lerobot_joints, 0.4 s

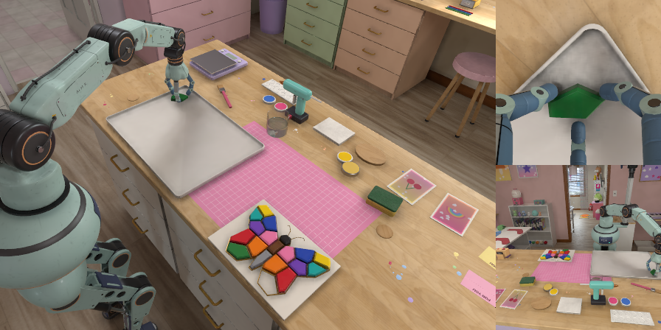R joints -28 67 42 -4 64 101, 588 327 25, 0 0 -100, 32 -95 0, 53, tips 0 -35 146, 30 18 146, -30 17 146. Torso joints 270. Base. Camera -36 -805 891, 47 52 -71, 76 -65 2
{"j1.pos": -27.9, "j2.pos": 67.4, "j3.pos": 42.0, "j4.pos": -4.3, "j5.pos": 63.6, "j6.pos": 101.0, "grip.pos": 38, "thumb_x.pos": 0.0, "thumb_y.pos": -34.8, "thumb_z.pos": 146.2, "index_x.pos": 30.4, "index_y.pos": 17.6, "index_z.pos": 146.0, "middle_x.pos": -29.7, "middle_y.pos": 17.0, "middle_z.pos": 146.4, "t1.pos": 270.1, "forward.pos": 0.0, "left.pos": 0.0, "turn_left.pos": 0.0}

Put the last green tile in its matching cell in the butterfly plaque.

{"j1.pos": -27.9, "j2.pos": 68.0, "j3.pos": 41.9, "j4.pos": -4.3, "j5.pos": 63.0, "j6.pos": 101.0, "grip.pos": 20, "thumb_x.pos": 0.0, "thumb_y.pos": -24.4, "thumb_z.pos": 145.1, "index_x.pos": 19.7, "index_y.pos": 11.4, "index_z.pos": 144.3, "middle_x.pos": -17.8, "middle_y.pos": 9.9, "middle_z.pos": 143.9, "t1.pos": 270.1, "forward.pos": 0.0, "left.pos": -0.3, "turn_left.pos": 0.0}
